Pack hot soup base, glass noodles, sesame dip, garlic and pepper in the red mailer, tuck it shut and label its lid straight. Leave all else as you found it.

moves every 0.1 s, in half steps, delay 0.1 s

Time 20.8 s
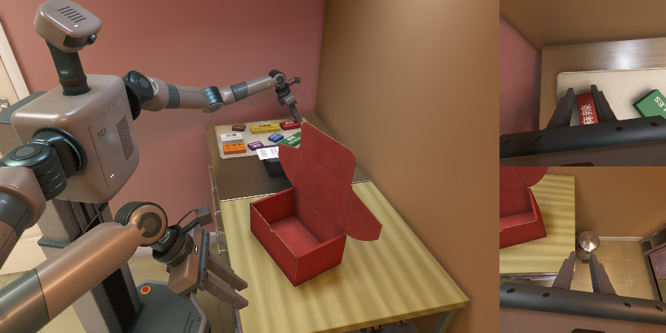C535 R496650354561579502504500400030e392605295 L562697645546588512527499404037e454648602

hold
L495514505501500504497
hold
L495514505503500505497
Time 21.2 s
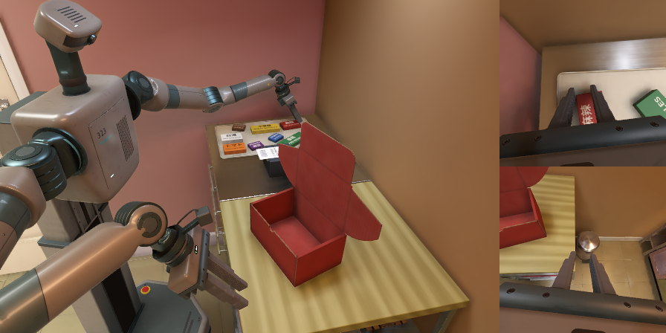C535 R496650354561579502504500400030e392605295 L562697646547588512527499404034e454648602

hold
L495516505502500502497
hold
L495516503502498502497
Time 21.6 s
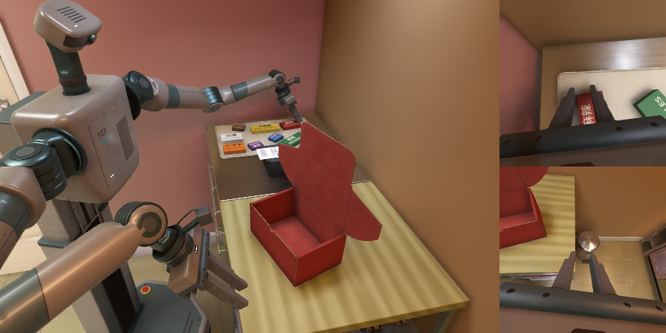C535 R496650354561579502504500400030e393605295 L562697646546588512527499404032e454648602

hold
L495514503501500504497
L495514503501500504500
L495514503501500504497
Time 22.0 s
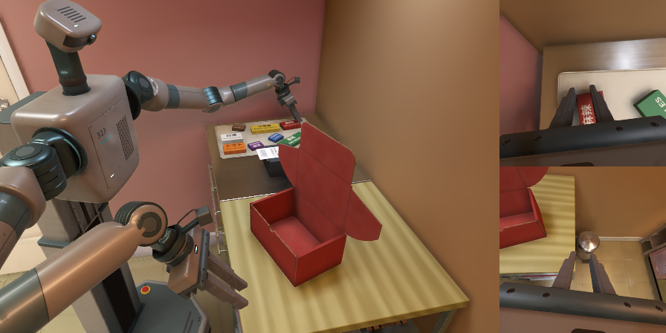C535 R496650354561579502504500400030e393605295 L562697646546588512527499404031e454648602

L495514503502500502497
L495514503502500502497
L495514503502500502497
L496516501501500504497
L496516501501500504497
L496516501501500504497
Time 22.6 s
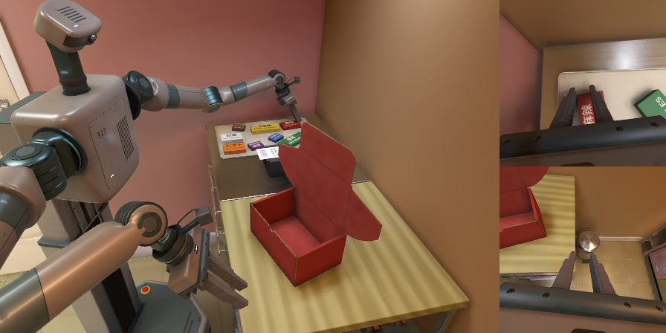C535 R496650354561579502504500400030e393605295 L561697646546588513527499404030e454648602

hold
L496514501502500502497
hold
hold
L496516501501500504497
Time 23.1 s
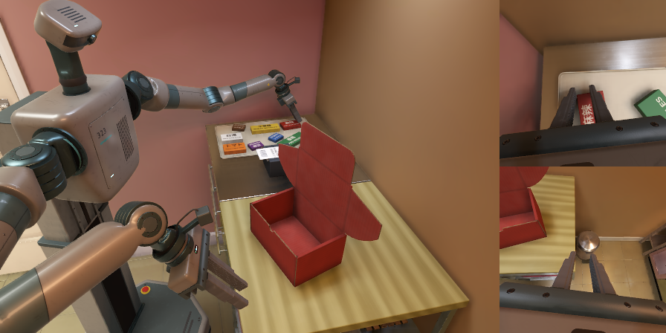C535 R496650354561579502504500400030e393605295 L561697646546588513527500404030e454648602

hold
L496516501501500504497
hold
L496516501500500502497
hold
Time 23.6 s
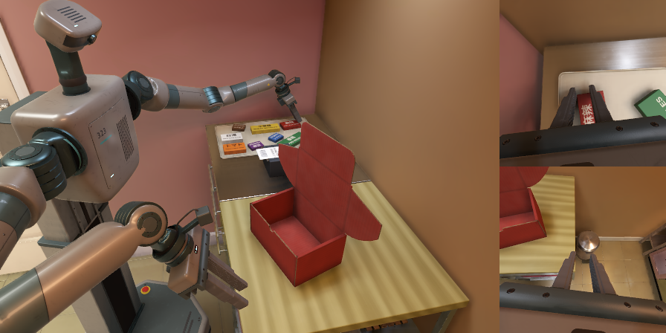C535 R496650354561579502504500400030e393605295 L561697646546588513528500404029e454648602

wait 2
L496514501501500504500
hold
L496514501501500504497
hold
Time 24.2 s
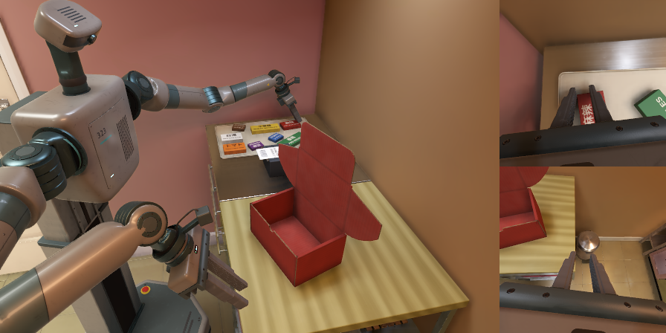C535 R496650354561579502504500400030e393605295 L561697646546588513528500404029e454648602

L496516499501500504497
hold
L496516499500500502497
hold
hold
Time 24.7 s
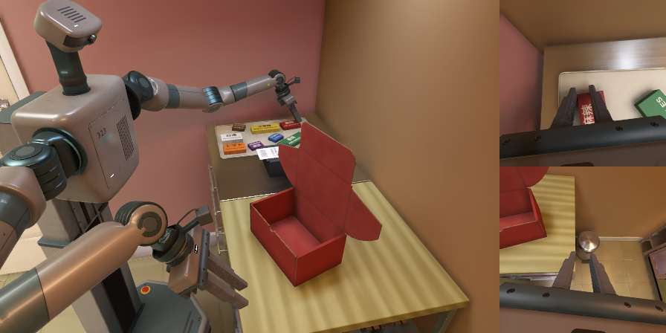C535 R496650354561579502504500400030e393605295 L561697646546588513528500404029e454648602

hold
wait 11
L496492499501500504532
L494474497501500506500
L483462490498500516500
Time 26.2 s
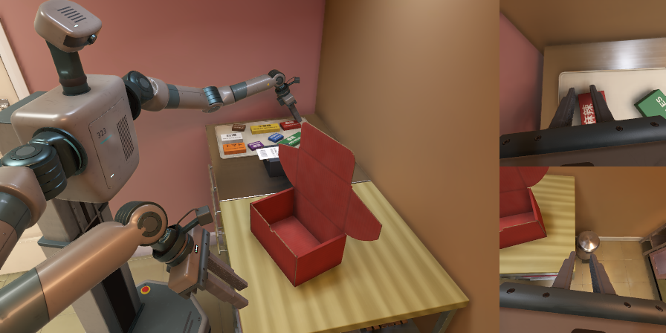C535 R496650354561579502504500400030e393605295 L561697646546588513528500404048e453648602

L470456482494500525514
L453468473491498537500
L448484470490498541500
L450494470490496539500
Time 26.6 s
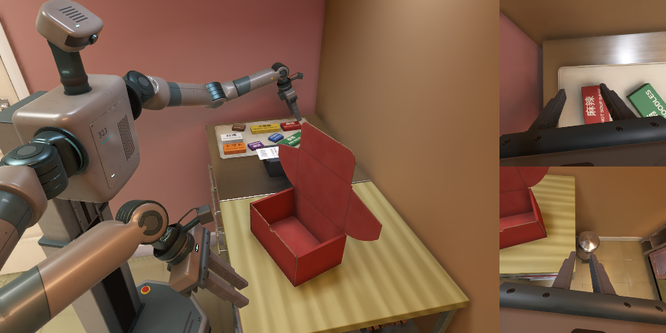C535 R496650354561579502504500400030e392605295 L557692643533594510528501404075e457643603

L457500474493498533500
L470498484495498521500
hold
hold
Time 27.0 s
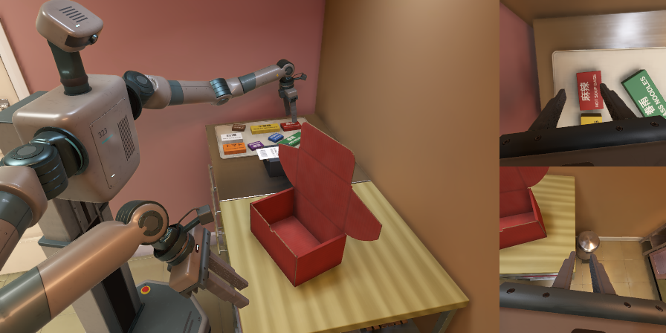C535 R496650354561579502504500400030e392605295 L551692640516598507529502404075e463638600

L496498497500500502500
hold
hold
hold
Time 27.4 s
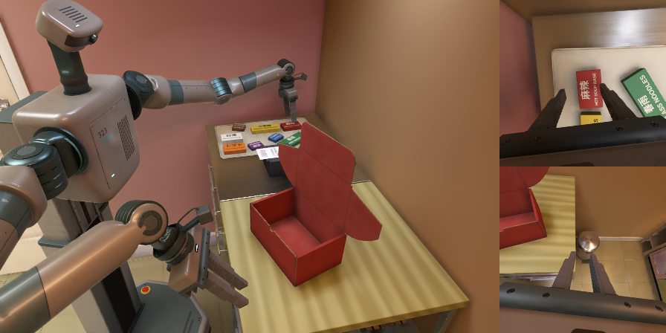C535 R496650354561579502504500400030e392605295 L551692640515599506529502404075e464637600

L498508486498506498500
L501518476499510496500
L502528474499510496500
L501534480498508498497
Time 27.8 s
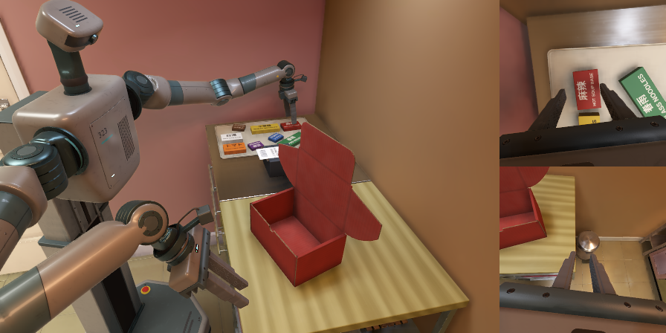C535 R496650354561579502504500400030e392605295 L551693637516599505526501403075e463639600

L500536488e504522486
L499534494498502500497
L498522498
L498510500500500500497
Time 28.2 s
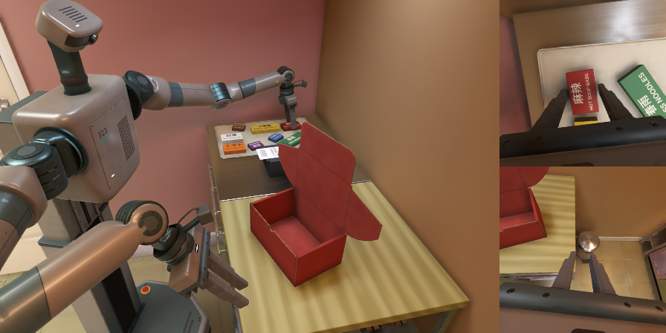C535 R496650354561579502504500400030e392605295 L551699636516599504524500403069e463642599

hold
L496498497500500500497
hold
L498498498500500498497
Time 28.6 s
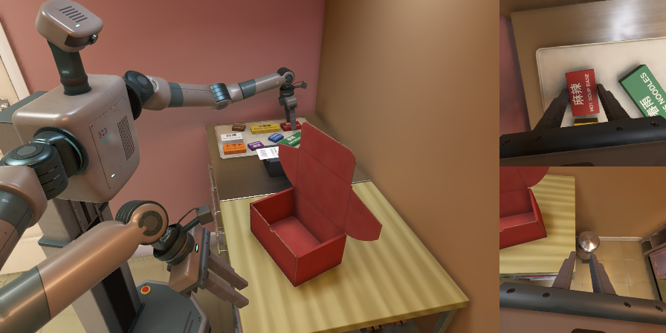C535 R496650354561579502504500400030e392605295 L551700636516599504524500403063e463643598

hold
L498498500500500500497
hold
L496498499500500500497
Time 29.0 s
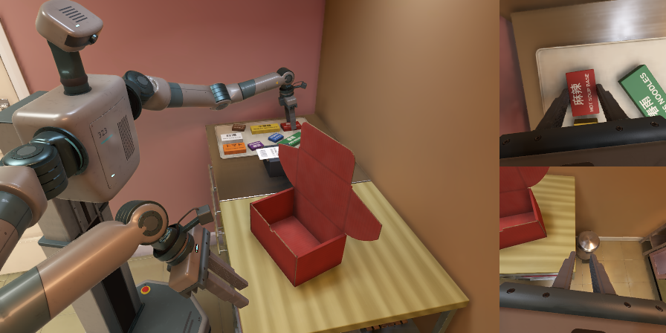C535 R496650354561579502504500400030e392605295 L551700636517599504524500403059e462643598

L496484497500500500497
L496460497500500500497
L495424493500500500497
L490392482500504500500
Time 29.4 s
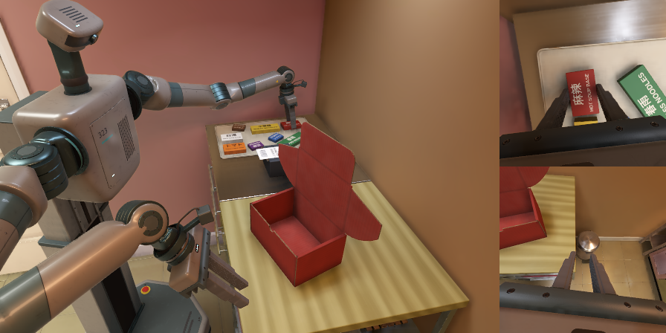C535 R496650355561579502504500400030e392605295 L551698635517599504524500403058e462643599

L482382459500510500497
L468392429500518500500
L458412401500524500500e452492536
L450428384500528500500e441482544
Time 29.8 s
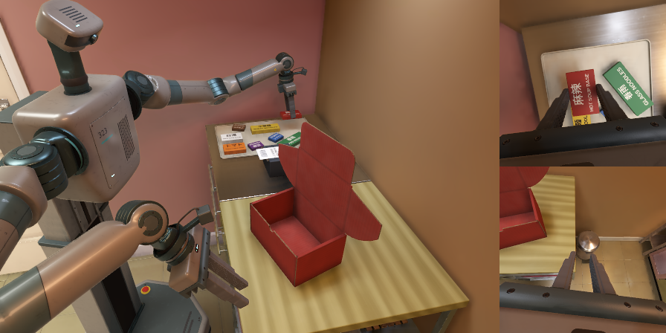C535 R496650354561579502504500400030e392605295 L549680628517598504518500402058e460639602

L445440375500530500500e440464550
L442450368498530502500e444450549
L441460364498530502500e456456538
L441468362496528501500e465454531
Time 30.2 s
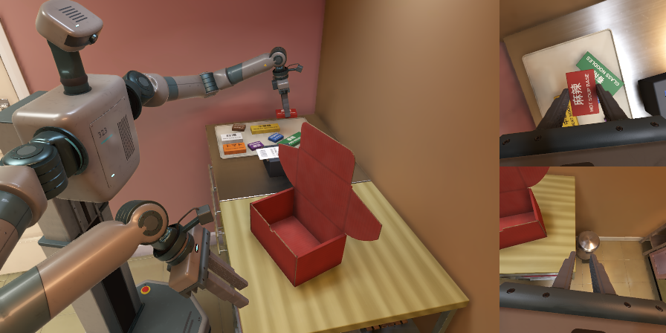C535 R496650355561579502504500400030e392605295 L541670609518598502502502400058e450634610

L439476360496526501500e477470519
L441482362496524501500e486486510
L439486360498524502500e500498500
L441492360498524502500e508496497
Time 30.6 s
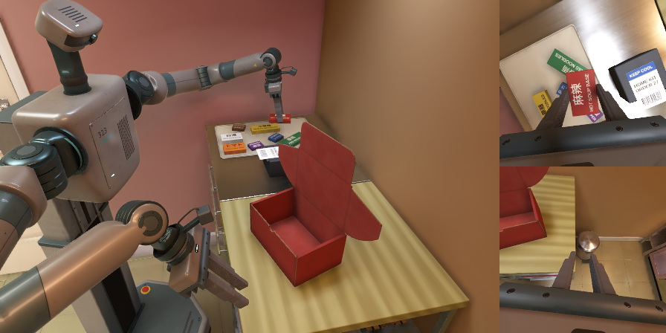C535 R496650354561579502504500400030e392604295 L532666587518598499487501401058e444628615

L441492360498524502500e517500492
L441494360498524502500e526500488
L441494360498524502500e535504483
L441494360498522502500e544506476
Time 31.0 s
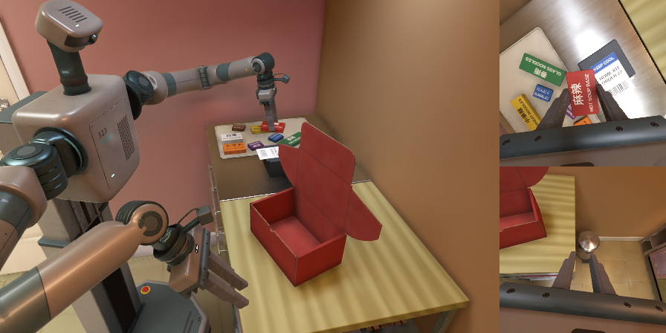C535 R496650354561579502504500400030e392605295 L522665564517598497475502403058e446627614

L443494360498522502500e553506471
L441494360498522502500e562500464
L443494360498524500500e569496459
L441494360498524500500e576494452
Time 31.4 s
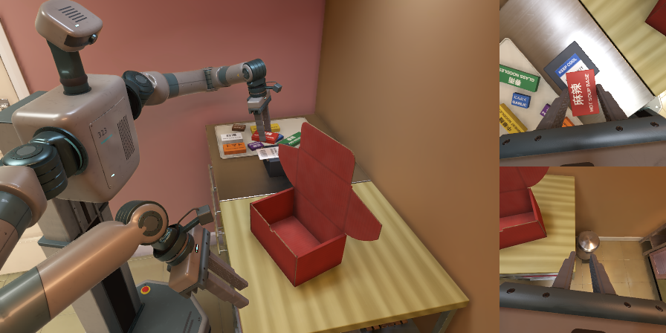C535 R496650354561579502504500400030e392604295 L513665542516599495463501407058e453628610

L441494360498524502500e583490445
L441494360498522502500e588488438
L445494361498522502500e593486427
L452494360498524502500e600476411
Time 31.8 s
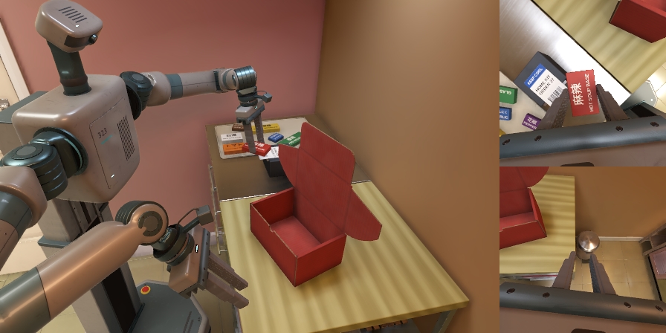C535 R496650354561579502504500400030e392605295 L504664520515599493451501413058e466626602

L462494357498524502500e603470400
L475494355498526500500e603470388
L491496355498526500500e596482379
L509498356498526500500e587482375
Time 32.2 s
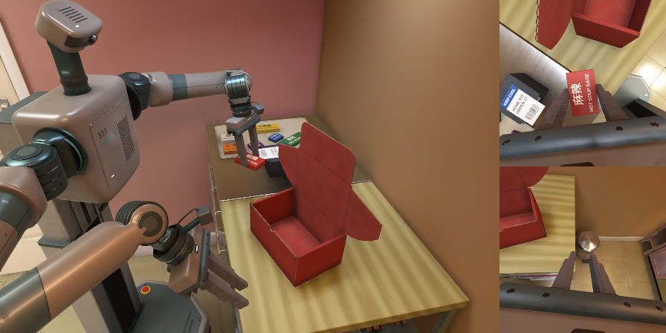C535 R496650354561579502504500400030e392605295 L499664496514599490440501420058e483622586

L526500360498526500500e576478378
L544500365498526500500e566480380
L555502369498524500500e556490379
L565502372498524500500e547494382
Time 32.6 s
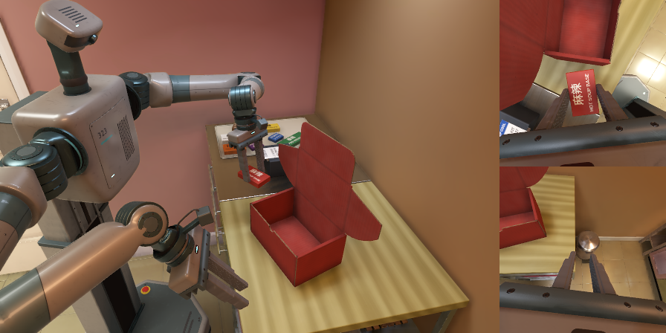C535 R496650354561579502504500400030e392605295 L503664473512599488429500430058e496619566

L569502375498524500500e540500378
L571502375498524498500e534500380
L570502377498524498500e528500379
L570502377498524498500e523494382
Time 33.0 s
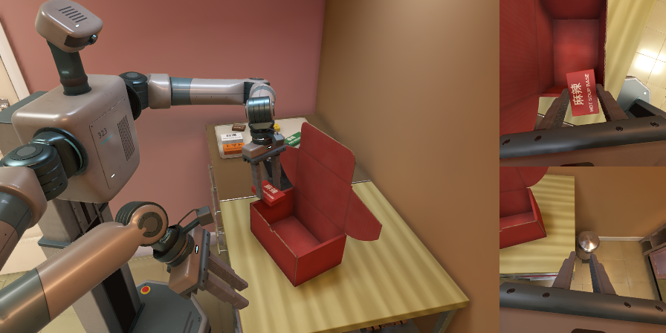C535 R496650354561579502504500400030e392604295 L515665452510599487420500440058e504618546

Re502498500 L564502390498522498500e516496389
L554500409498518498500e511492411
L537498439498512498500e505496436
L521498469
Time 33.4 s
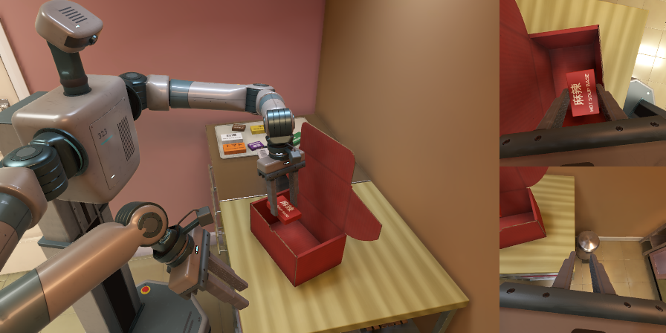C535 R496650354561579502504500400030e392604295 L525665434508599486413500450058e507617528

hold
hold
hold
hold
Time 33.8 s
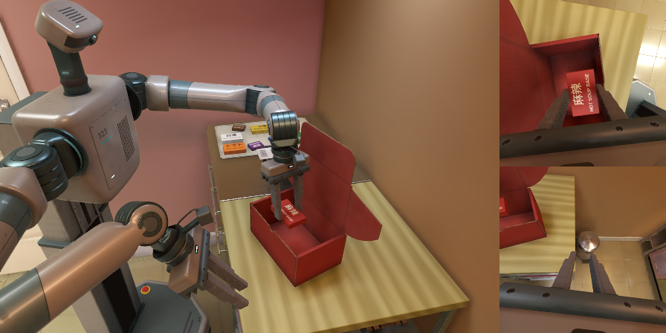C535 R496650354561579502504500400030e392604295 L526665431508599485412500452058e507616524

hold
hold
L499498506
L499498508
hold
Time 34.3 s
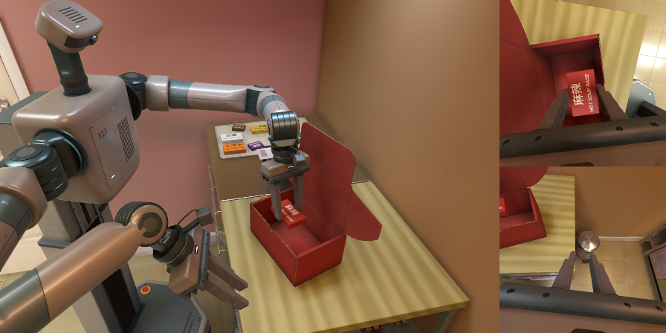C535 R496650354561579502504500400030e392604295 L527665431509599485412500452058e507616524

hold
hold
L498522502
L500550502
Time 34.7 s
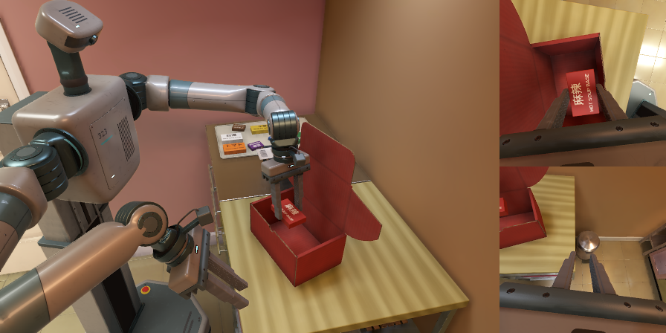C535 R496650354561579502504500400030e392604295 L527665432509599485412500452058e507616524

L500588502
L501612504
L500626502
L499626504498500500500
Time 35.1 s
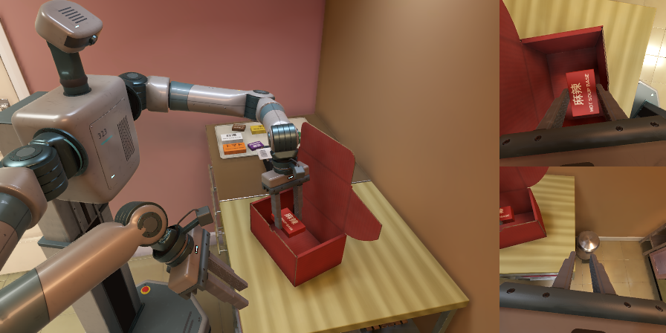C535 R496650354561579502504500400030e392604295 L527677432508599485412500452058e506623525

L498608502
L497584504
L498556502
L498536502
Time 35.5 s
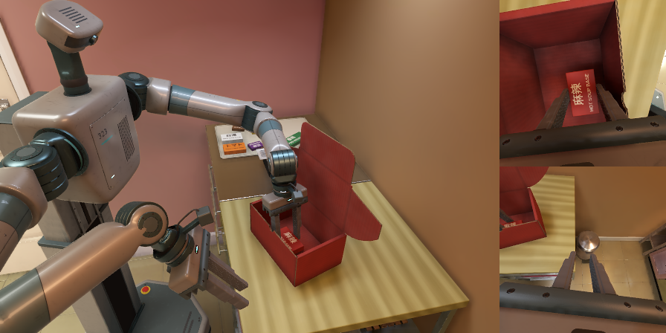C535 R496650354561579502504500400030e392604295 L527696432508598485412500452058e504634526

L498520502
L498508502500502500508
hold
hold
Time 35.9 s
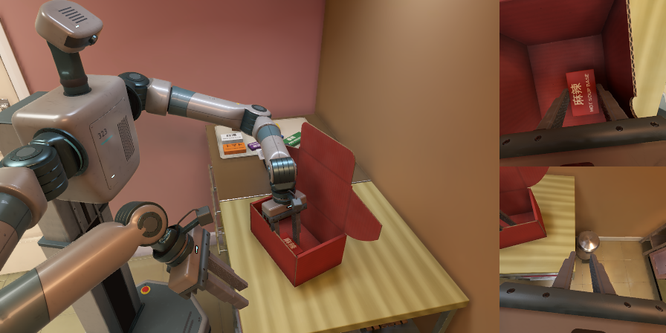C535 R496650354561579502504500400030e392604295 L527701432508598485412500452063e503636526

hold
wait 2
L500472502
L499442504
L497402508
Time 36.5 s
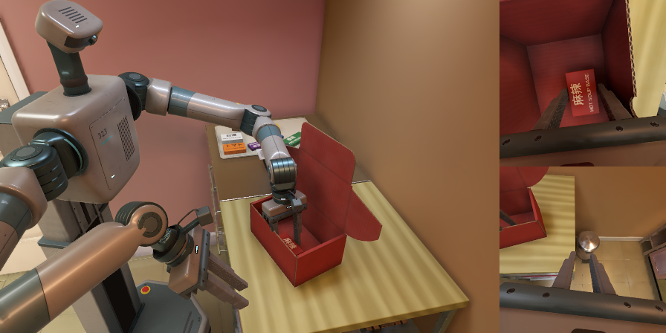C535 R496650354561579502504500400030e392604295 L527700432508599485412500452066e503636525

L492378513
L489360521
L482360530500500500507
L470376552502506500500
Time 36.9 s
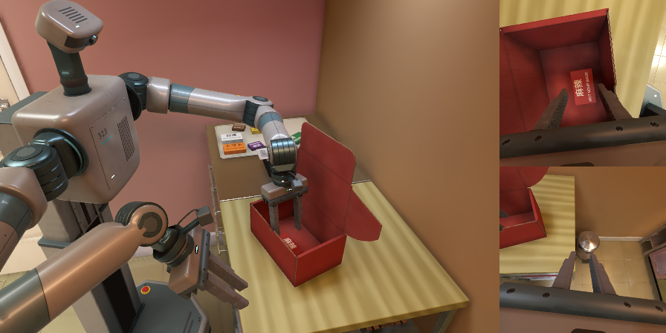C535 R496650354561579502504500400030e392604295 L527683433508598484412500452066e505627527

L455400576504512503500
L441434603506520503500
L430466621508526503500
L424488631508530503500
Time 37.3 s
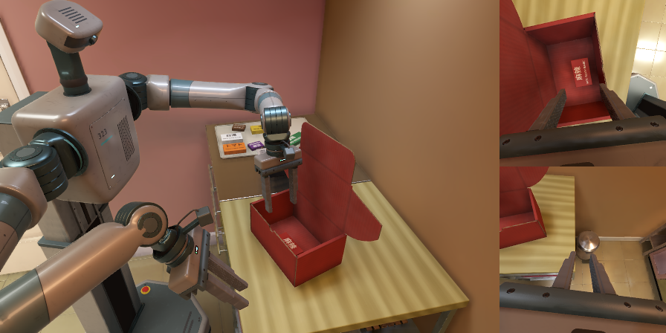C535 R496650354561579502504500400030e392604295 L521665443508599485410500457073e506617536

L422496634510530503500
L422498634510530503500
L424500634510530503500
L434500638510530503500
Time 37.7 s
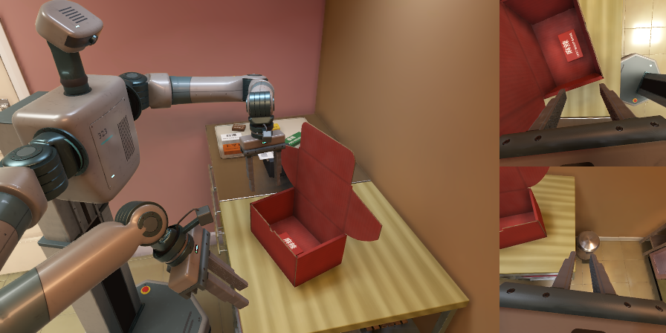C535 R496650354561579502504500400030e392604295 L509663464505599489404501472073e501616554

L445502642509532505500
L464502648510532503500
L484504651510532503500
L506504650510532501500
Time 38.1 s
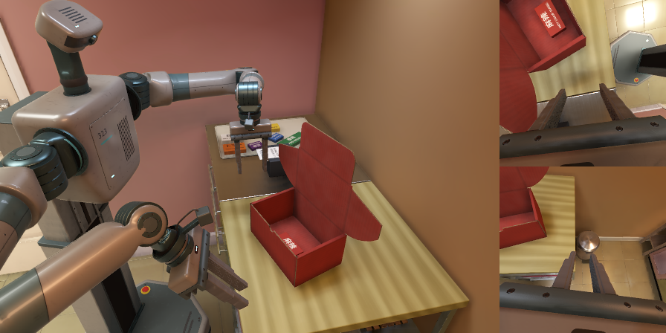C535 R496650354561579502504500400030e392604295 L500663486502600493401501489073e492616574

L525504647508530501500e418488605
L542506642508530501500e422486592
L553506639508528499500
L561506636508528499500
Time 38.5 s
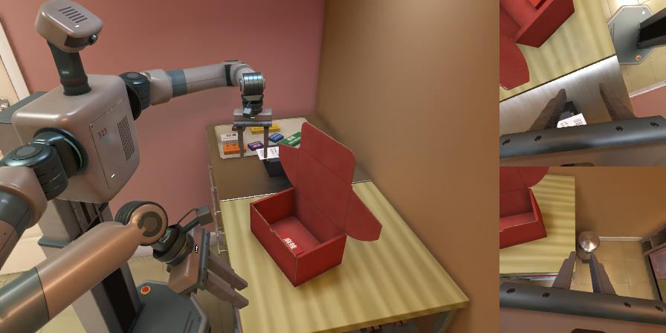C535 R496650354561579502504500400030e392604295 L503664510501600497400501507073e479614592

L565506635508526497500
L567506635508526497500
L568506633508526497500
L568506633508528497500
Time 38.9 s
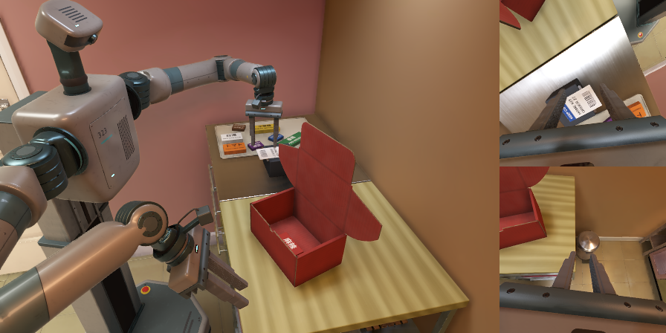C535 R496650354561579502504500400030e392604295 L514665532501600500403501522073e468613602

L566508633508528497500
L566514633509528495500
L566520633509530495500
L566528629509530495500e478498515
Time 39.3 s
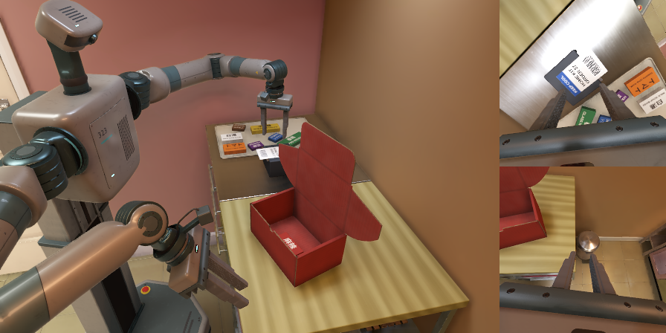C535 R496650354561579502504500400030e392604295 L525667554502600504407500537073e461612608

L566536627509532495500e484502510
L565546625509534493500e487504508
L563554622509534493500e491508505
L562562618509536493500
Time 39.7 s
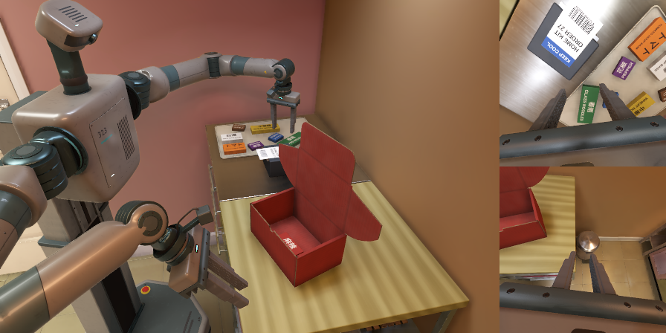C535 R496650354561579502504500400030e392604295 L536673574505600507415500553073e458612610

L559566612509534491500
L551558594509530493500
L538546574507524493500
L524528544
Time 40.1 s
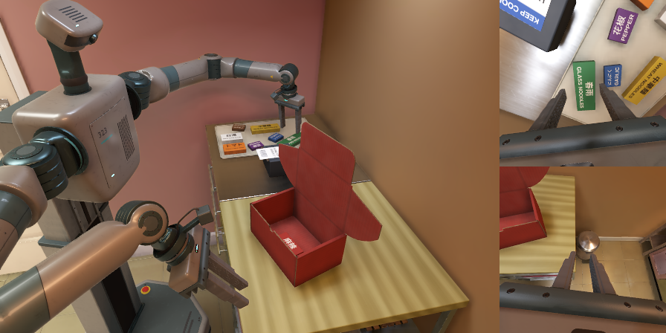C535 R496650354561579502504500400030e392604295 L545683593510599510427500568073e457614610

hold
hold
hold
hold
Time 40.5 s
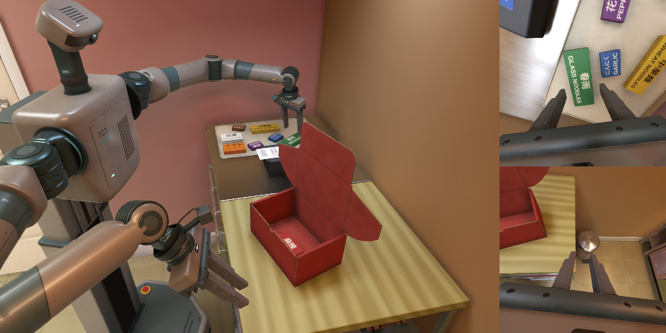C535 R496650354561579502504500400030e392604295 L549687599512599511431500573073e457615610

hold
hold
L499498496
hold
hold
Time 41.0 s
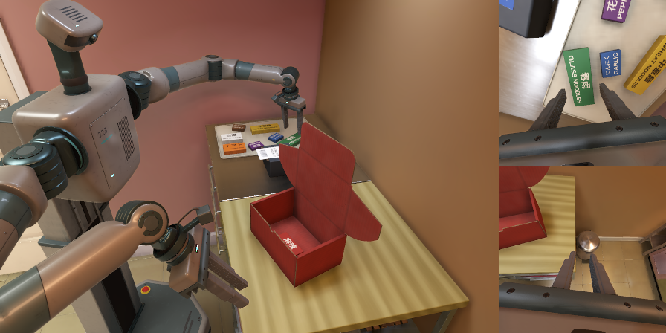C535 R496650354561579502504500400030e392604295 L549687599512599511431500572073e457615610

hold
L498498498
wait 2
L498518498502502500500
L500538498
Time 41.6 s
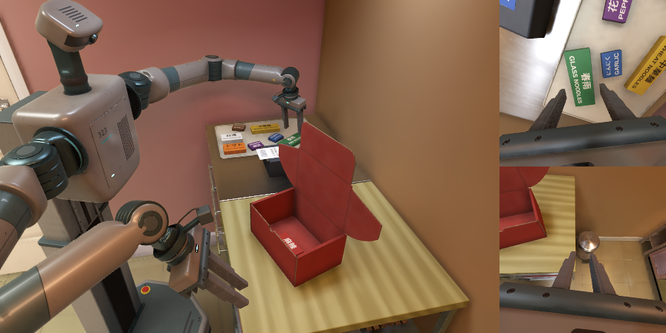C535 R496650354561579502504500400030e392604295 L549687598512599511431500572073e457615610

L500554498
L502554498500502498497
L500550500
L498544500500500498497
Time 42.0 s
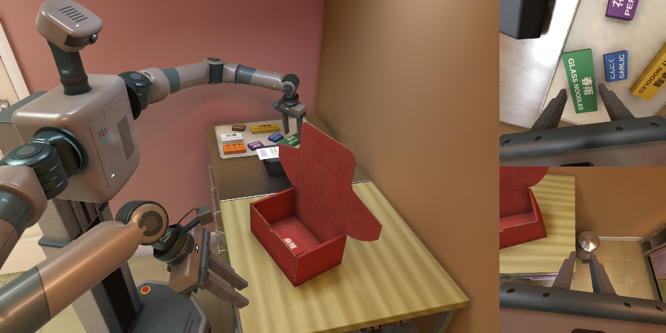C535 R496650354561579502504500400030e392604295 L549695598513598512432500573070e458618609

L498528500
L498514500500500500497
L498502500
L498498500500500500497
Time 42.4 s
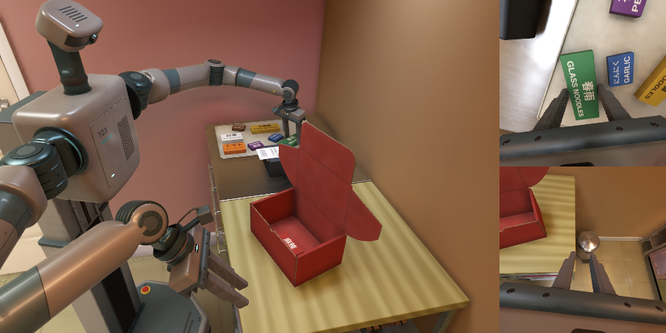C535 R496650354561579502504500400030e392604295 L550700598513598512432500573064e459620609

hold
L498498500500500500497
hold
L498498500500500500497
